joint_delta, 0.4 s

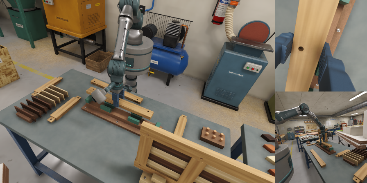R joints -16 59 75 0 47 109, 670 189 879, -1 0 -100, 100 -4 -1, 49. Torso joints 255. Base. Camera 1276 507 1535, -74 -24 -63, -39 92 10

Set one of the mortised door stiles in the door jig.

R477544424499526518487 B500500500
